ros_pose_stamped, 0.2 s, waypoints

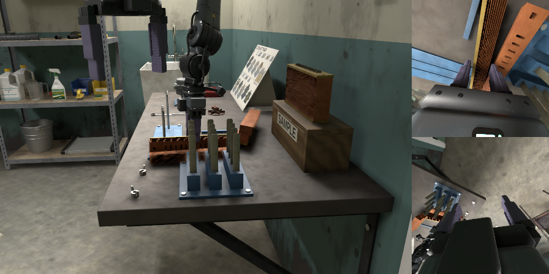R 463 1 315, 0 0 -100, 0 -100 0, 94. L 193 350 58, -1 -6 -100, 89 -46 2, 43. Base. Camera 903 -254 374, -69 64 -33, 68 73 -2
right_pose: {position: {x: 0.4632, y: 0.0013, z: 0.3146}, orientation: {x: 1.000, y: 0.000, z: 0.000, w: 0.000}}
right_gripper: {position: 0.0940}
left_pose: {position: {x: 0.1935, y: 0.3496, z: 0.0578}, orientation: {x: 0.854, y: 0.519, z: -0.021, w: 0.023}}
left_gripper: {position: 0.0430}
base: {forward: 0.0000, left: 0.0000, turn_left: 0.000}

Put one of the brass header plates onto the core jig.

right_pose: {position: {x: 0.4631, y: 0.0015, z: 0.3143}, orientation: {x: 1.000, y: 0.000, z: 0.000, w: 0.000}}
left_pose: {position: {x: 0.1931, y: 0.3499, z: 0.0451}, orientation: {x: 0.854, y: 0.519, z: -0.020, w: 0.023}}
base: {forward: 0.0000, left: -0.0001, turn_left: 0.000}
